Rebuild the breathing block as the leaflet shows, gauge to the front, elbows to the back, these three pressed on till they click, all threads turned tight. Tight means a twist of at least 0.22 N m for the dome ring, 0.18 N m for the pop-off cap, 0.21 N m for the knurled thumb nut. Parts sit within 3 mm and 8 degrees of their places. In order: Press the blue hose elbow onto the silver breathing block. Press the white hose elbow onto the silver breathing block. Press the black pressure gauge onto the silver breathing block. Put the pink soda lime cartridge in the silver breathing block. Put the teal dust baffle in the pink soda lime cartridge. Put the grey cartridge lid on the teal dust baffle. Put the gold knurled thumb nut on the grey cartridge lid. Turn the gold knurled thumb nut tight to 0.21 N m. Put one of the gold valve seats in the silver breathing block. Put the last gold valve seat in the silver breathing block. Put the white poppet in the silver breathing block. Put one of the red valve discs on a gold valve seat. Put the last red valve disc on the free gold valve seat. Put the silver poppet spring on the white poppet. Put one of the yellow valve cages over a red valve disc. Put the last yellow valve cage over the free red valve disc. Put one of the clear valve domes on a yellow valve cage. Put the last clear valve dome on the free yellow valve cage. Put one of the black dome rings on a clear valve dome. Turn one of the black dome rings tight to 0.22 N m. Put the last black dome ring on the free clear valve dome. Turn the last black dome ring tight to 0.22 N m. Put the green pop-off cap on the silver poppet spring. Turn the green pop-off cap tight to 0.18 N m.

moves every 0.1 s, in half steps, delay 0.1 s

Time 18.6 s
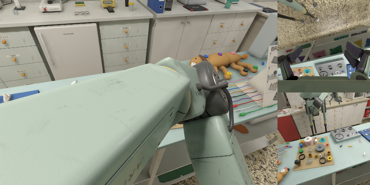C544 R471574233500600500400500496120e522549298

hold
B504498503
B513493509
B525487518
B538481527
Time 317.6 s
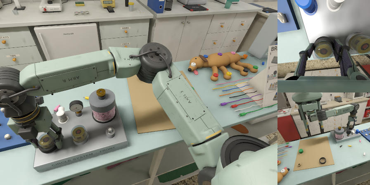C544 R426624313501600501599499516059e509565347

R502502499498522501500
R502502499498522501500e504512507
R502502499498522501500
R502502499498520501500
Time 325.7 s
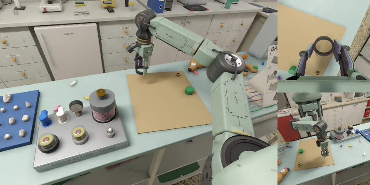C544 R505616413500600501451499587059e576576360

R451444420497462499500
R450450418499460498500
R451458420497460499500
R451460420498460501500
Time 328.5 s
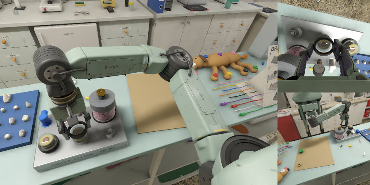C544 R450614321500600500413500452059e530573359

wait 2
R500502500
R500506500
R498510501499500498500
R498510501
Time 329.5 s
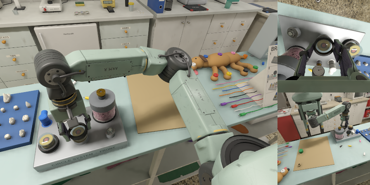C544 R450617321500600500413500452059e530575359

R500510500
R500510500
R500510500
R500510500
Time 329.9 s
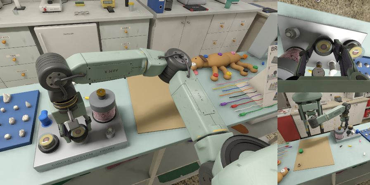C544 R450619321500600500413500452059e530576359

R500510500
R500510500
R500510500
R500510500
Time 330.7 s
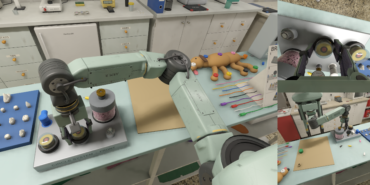C544 R450622321500600500413500452059e530577360

R498502501500548500500
R498502501500576500500
R498502501500596500500
R498502501500606500500
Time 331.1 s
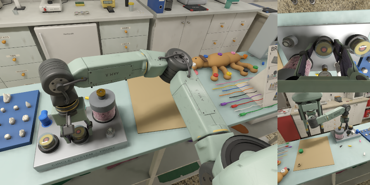C544 R450622321500600500402500480059e531575359

R498502501500608500500
R498502501500608500500
R498502501500610500500
R498502501500610500500e501494497
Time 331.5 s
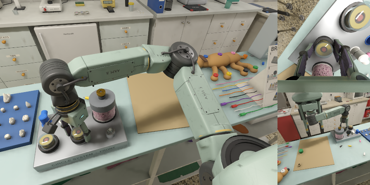C544 R450623321500600500416500554059e532568358

R497502502500610500500e497502499
R497502502499610498500e496504500
R497502502499610498500e496502500
R497502502500612500500e497500499
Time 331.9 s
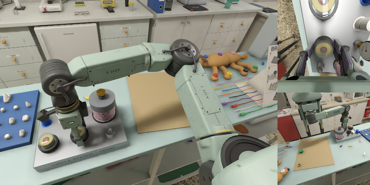C544 R450623321500600500479500598059e533567357

R497502502500612500500e499508503
R498502504500608500500
R498502504500610500500e500500500
R498502504500610500500e501504502
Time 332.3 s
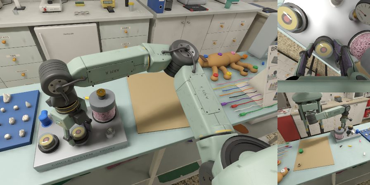C544 R450623321500600500555500584059e532567357

R498502504500610500500e500500500
R499502503500610500500e499506503
R499502503500608500500
R499502503500610500500e499508503
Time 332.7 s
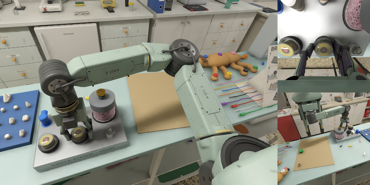C544 R450623321500600500598500521059e532567357

R499502503500606500500e501506502
R499502503500588500500
R499502503500566500500
R499502503500536500500
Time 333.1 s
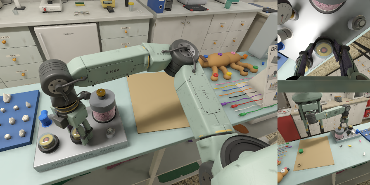C544 R450623321500600500587500450059e532566357

hold
hold
R500500500
hold
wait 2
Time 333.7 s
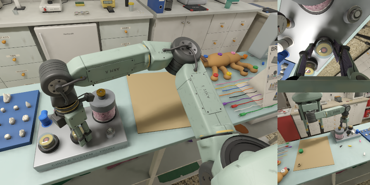C544 R450623321500600500578500437059e533565356

R500500500500500500510
R500500500500500500509
hold
hold
R500500500500498500500
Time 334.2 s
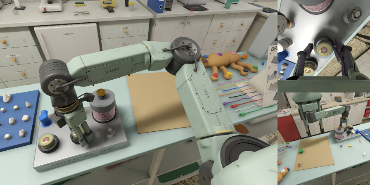C544 R450623321500600500578500437069e533565356

R501502502500484500500
R501502502500462500500
R499500503500434500500
R498500501500408500500
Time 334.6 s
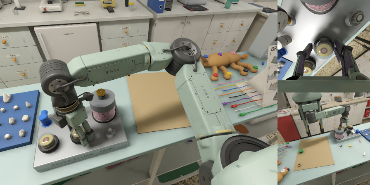C544 R450623321500600500585500448069e533566357

R500500500500396500500
R500500500500394500500e492536509
R500500500500394500500
R500502500500394500500
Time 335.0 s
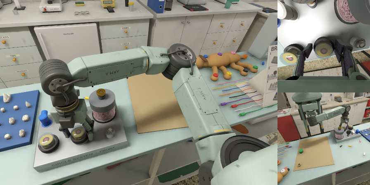C544 R450623321500600500599500517069e531572358

R500500500501394502500
R500500500500392500500
R500500500500394500500e500498500
R500500500500394500500
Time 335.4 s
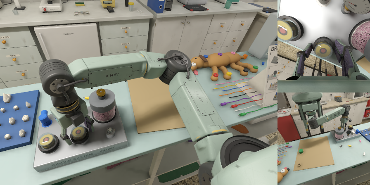C544 R450623321500600500559500581069e530578360

R502500499500394500500e500500500
R499500498500394500500e502494499
R500500500500396500500
R500500500500394500500e501504502
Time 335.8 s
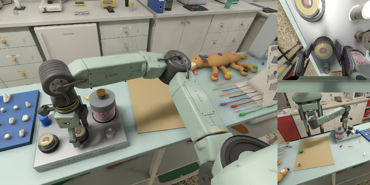C544 R450623321500600500485500599069e530577359

R500500500500394500500e502494499
R500500500500394500500
R500500500500392500500
R500500500500392500500e502496499
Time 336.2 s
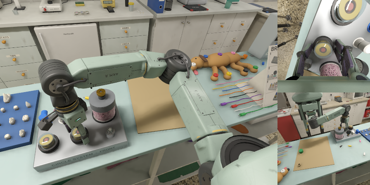C544 R450623321500600500421500561069e530577360

R500500500500394500500
R500500500500396500500e501504502
R500500500498392501500e502494499
R500500500500392500500
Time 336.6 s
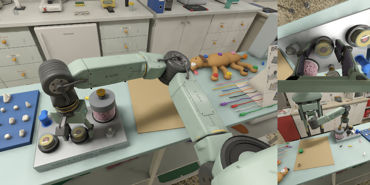C544 R450623321500600500401500488069e530578360

R500500500500394500500e498504501
R500500500500394500500e503488498
R500500500500410500500
R502500499500432500500
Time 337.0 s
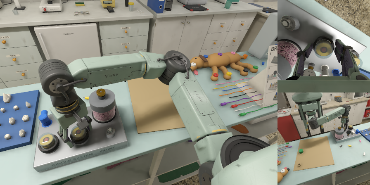C544 R449623321500600500437500422069e530577360

R498500501500460500500
R498500501500484500500
hold
R502500499500500500487
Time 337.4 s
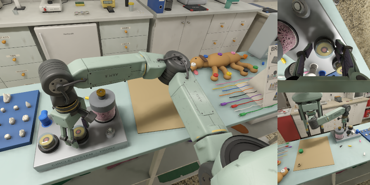C544 R449623321500600500466500406069e530578360

hold
hold
hold
hold
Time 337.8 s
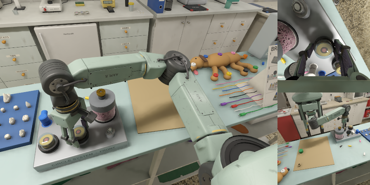C544 R450623321500600500466500406060e530578360

hold
R500500500500502500494
R500500500500518500500
R500500500500540500500
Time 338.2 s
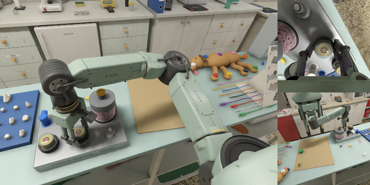C544 R450623321500600500466500406060e530578360

R500500500500568500500
R500502500500592500500
R500502500500604500500
R500502500500610500500
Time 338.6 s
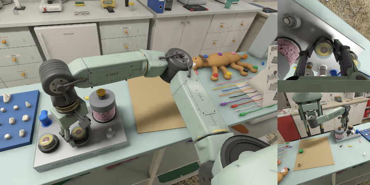C544 R450623321500600500428500430060e531575359

R498502501502608499500
R498502501500608500500
R498502501500608500500e502488496
R498502501499606498500
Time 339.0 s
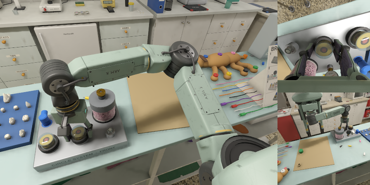C544 R450623321500600500400500503060e533568357

R498502501499608498500e496504500
R498502501499610498500e496506500
R498502501499610498500
R498502501499608498500e496504500
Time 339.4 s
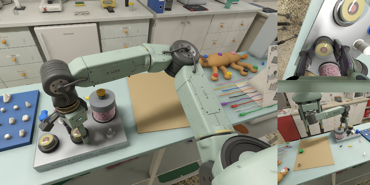C544 R450623321500600500431500572060e533567357

R498502501499608498500
R497502502499610498500e495510503
R497502502499608498500e497506502
R497502502500608500500e500498500
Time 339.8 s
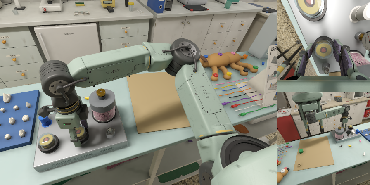C544 R450623321500600501502499600060e533567357

R498502504498608501500e501504502
R498502504498606501500e503502501
R498502504500608500500e500510504
R499502503500610500500e502506503
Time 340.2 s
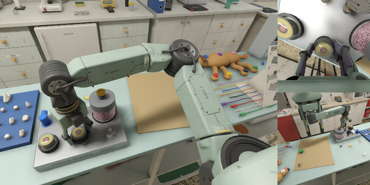C544 R450623321501600500572499570060e532566357

R499502503500610500500e501504502
R499502503500608500500e501506502
R499502503500608500500
R499502503500608500500e505478493
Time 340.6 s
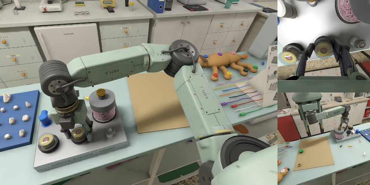C544 R450623321501600500600499499060e532567357

R499502503500590500500
R499502503500570500500
R499500503500540500500
hold
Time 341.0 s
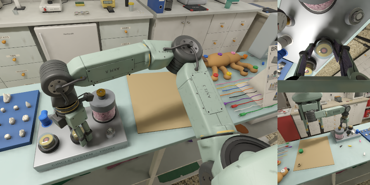C544 R450623321500600500578500438060e533562355

hold
R499500503500500500510
R499500503500500500509
hold
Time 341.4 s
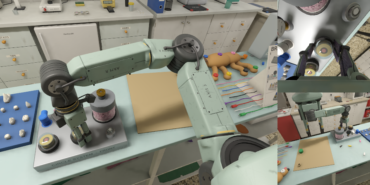C544 R450623321500600500574500432060e533562355

hold
R500500500500498500500
R500500500500482500500
R500500500500460500500
